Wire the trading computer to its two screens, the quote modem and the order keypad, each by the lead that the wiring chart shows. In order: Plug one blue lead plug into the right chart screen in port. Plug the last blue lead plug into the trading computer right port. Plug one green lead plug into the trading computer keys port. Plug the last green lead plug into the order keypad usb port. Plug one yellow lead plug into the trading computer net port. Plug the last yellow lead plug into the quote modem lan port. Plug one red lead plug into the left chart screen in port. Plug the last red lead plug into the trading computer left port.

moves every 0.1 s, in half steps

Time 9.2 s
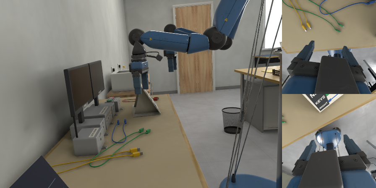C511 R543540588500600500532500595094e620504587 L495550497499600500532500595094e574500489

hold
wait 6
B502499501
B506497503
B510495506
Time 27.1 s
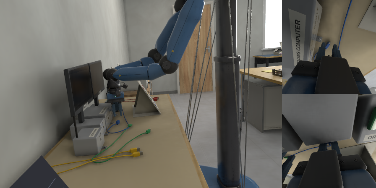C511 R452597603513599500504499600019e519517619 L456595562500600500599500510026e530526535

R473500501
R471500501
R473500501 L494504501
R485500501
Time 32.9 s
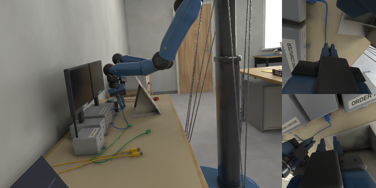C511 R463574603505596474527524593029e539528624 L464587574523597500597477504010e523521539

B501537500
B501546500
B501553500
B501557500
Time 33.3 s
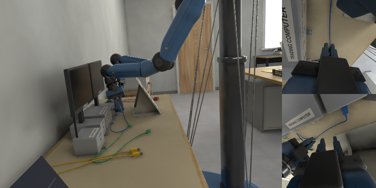C511 R462573583505597475527523594029e538528605 L463587554523597501597477504010e522521520

B501560500
B500560499
B500558499
B501554500
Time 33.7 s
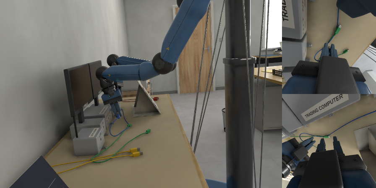C511 R460573556505597475527523594029e536528579 L462587528523597501597477504010e520521494

B501549501
B501541500
B500532500
B500522500
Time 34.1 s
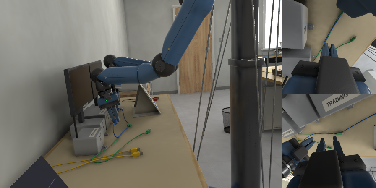C511 R459573537505597475527523594029e535528560 L461587508523597501597477504010e519521475

B500511500
hold
hold
hold
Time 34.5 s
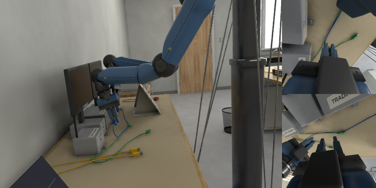C511 R459573535505597475527523594029e535528557 L461587506523597501597477504010e519521472

hold
hold
B500500500
R504498499498502500515 L502498502500498498500
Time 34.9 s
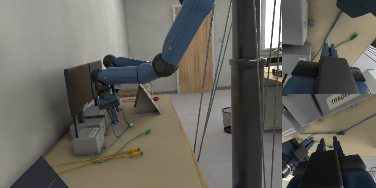C511 R459573535505597475527523594029e535528557 L461587506523597501597477504010e519521473

R515496505491508502500 L507496516499492494500
R531496510485516505500 L516492534501482486500
R550494514473528511500 L526486556505468474500
R568488515464538516500 L535480574508456467500
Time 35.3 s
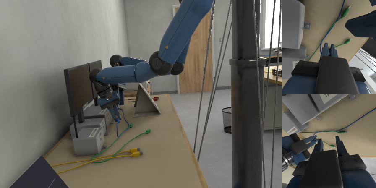C511 R465573537497593463537535586044e546532560 L464585514533594506593466517010e515518475

R578484517459544521500 L538476587513450464500
R578484519461546525500 L540476591517448463500
R564488514467540524500 L536476588521448465500
R546496507476532520500 L532478579520454469500
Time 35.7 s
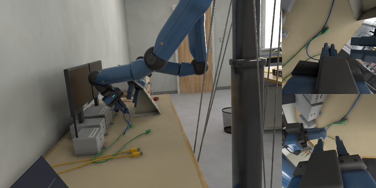C511 R481569540467577445552563558044e579534558 L472580533550580532568441543010e512514478

R524504501485520513500 L521486559516466479500
R507508495493508507500 L511492537513478486500
L505496517
hold
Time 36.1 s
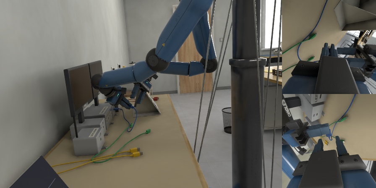C511 R484570540457570443552571548044e588532556 L476578542552571548552429548010e514516478

hold
R502500500
hold
hold
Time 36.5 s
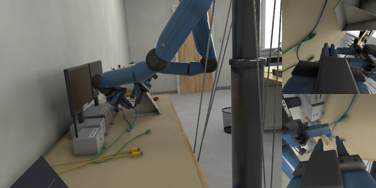C511 R484570540457570443552571548044e588532556 L476578542552571548552429548010e514516478

R497506495
R490516490500502500500
R485524481
R482532476
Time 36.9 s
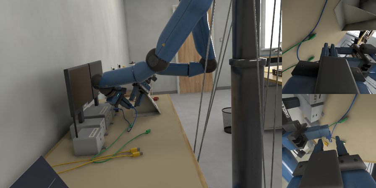C511 R483574538457570444552571548044e587532557 L476578542552571548553430548010e514516478

R482530478
R487520483
R492512490
hold
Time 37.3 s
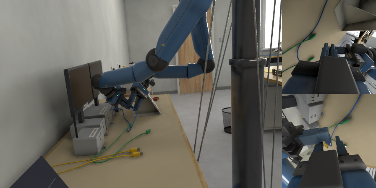C511 R480578534457570444552571548044e585533558 L475578542552571548552429548010e514516478

hold
R500500500500500500460
R500500500500500500460
R500500500500500500460
hold
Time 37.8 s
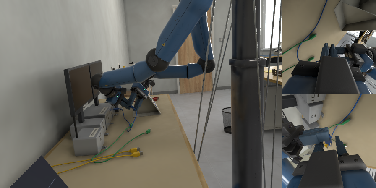C511 R480578534456570444552571548036e585533558 L476578542552571548552429548010e514516478

R500502500500500500465
hold
hold
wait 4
L500500500
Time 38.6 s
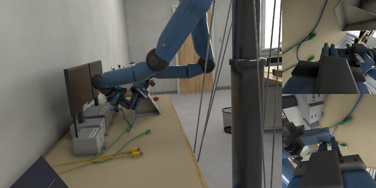C511 R479578534456570444552571548019e585533558 L476578542552571548553430548010e514516478

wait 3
L500500500
hold
hold
L500498500
L500498500500500500516
hold
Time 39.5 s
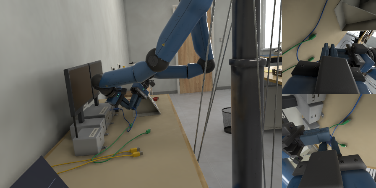C511 R479579534456570444552571548019e585533558 L476579542552571548553429547010e514516478

hold
hold
hold
hold
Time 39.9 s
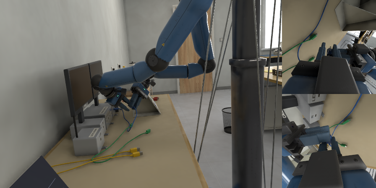C511 R480578534456570443551571548019e585532558 L475579542552571548553429547025e513516478

hold
hold
hold
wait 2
L501496496
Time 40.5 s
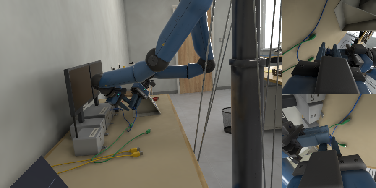C511 R480579534456570444552571548019e585532558 L476578542552571548552429548026e513516478

L497490493
R497500504502500498500 L488482486
R497500507503496496500 L481474480498504502500
R490506522510488492500 L482476478492514509500
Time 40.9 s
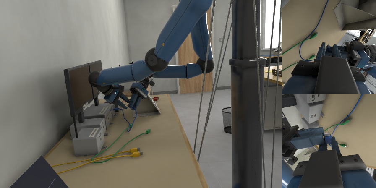C511 R479578534459572443551569551019e583533559 L473575540551572546555431548026e513515477

R481516545517478483500 L488484479487526514500
R472526574527470477500 L501500484482540521500
R460534602536466472500 L516516483477552526500
R501498494498504502500 L503500496500502498500
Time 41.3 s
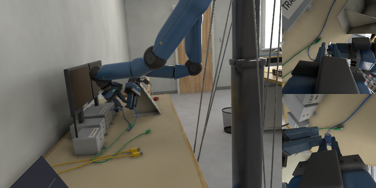C511 R477581541480582447542556571019e568534560 L468575544542581541566442548025e512513481

hold
R509490473488518508500 L516492483497512493500
R509490473
hold
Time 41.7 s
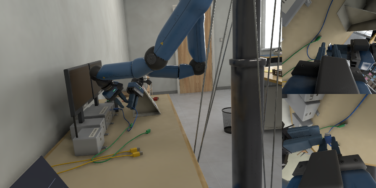C511 R478579537473579445546561565019e573534559 L470574542544581539566441546026e512514480

hold
hold
L497492493
R500500502 L496482489
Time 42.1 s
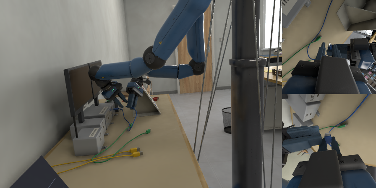C511 R478579538473579445545561565019e573534560 L469574541546580538566441545025e511513481

R498504510503498496500 L493474484
R494508521507492493500 L491472484
R481516545518484489500 L493478484498504500500
R469518565527474485500 L495494495497508504500
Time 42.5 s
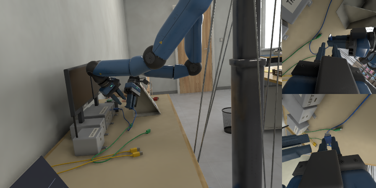C511 R475581544482585450542553574019e567534560 L467569538545581537568442545026e511513480

R461522588536464480500 L506512501492520511500
R456524604545458480500 L515524505486534518500
R453522607548458483500 L523532508483544525500
R454522603547460487500 L525538509484550532500
